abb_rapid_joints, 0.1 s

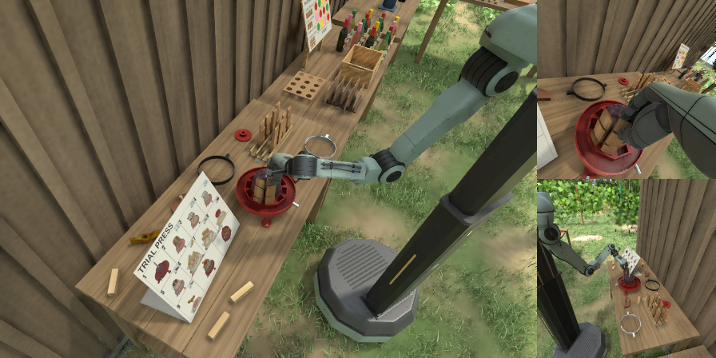R joints -78 26 86 -43 -105 92, 345 530 221, 13 15 -98, 91 -42 6, 5, tips 19 42 148, 30 66 150, 8 67 150, -14 52 67. Torso joints 783. Base. Camera -304 1028 1158, 53 -39 -75, -51 -85 8
MoveAbsJ [-77.8,25.6,85.5,-43.5,-105.1,92.0], vmax, fine, tool0;
g_MoveTo 5.3;
Set_thumb [19.4,42.3,148.3];
Set_index [30.3,66.1,150.3];
Set_middle [8.4,67.3,149.6];
Set_ring [-13.8,52.1,67.0];
Set_torso [783.4];
Set_base [0.0,0.0,0.0];

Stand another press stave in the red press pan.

MoveAbsJ [-77.8,25.2,85.1,-43.3,-104.5,92.5], vmax, fine, tool0;
g_MoveTo 0.0;
Set_thumb [22.3,64.6,140.0];
Set_index [28.0,54.3,145.9];
Set_middle [6.9,57.1,145.2];
Set_ring [-13.8,52.1,66.9];
